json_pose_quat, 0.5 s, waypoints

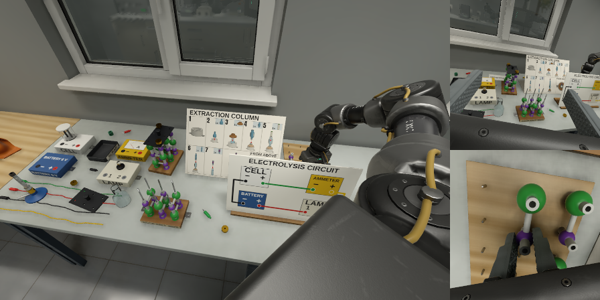R 338 -688 59, 0 0 -100, 41 91 0, 21. L 510 319 454, 44 -89 -7, -90 -44 0, 110. Base. Head -38 44. Camera 116 -51 740, 57 -44 -70, -61 -79 0
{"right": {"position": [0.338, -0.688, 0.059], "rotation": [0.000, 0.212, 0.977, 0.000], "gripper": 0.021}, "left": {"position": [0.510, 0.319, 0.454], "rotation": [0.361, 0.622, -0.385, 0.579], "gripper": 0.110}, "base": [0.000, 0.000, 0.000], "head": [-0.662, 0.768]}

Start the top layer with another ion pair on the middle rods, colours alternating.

{"right": {"position": [0.374, -0.646, 0.207], "rotation": [0.140, 0.028, 0.986, 0.082], "gripper": 0.016}, "head": [-0.660, 0.768]}
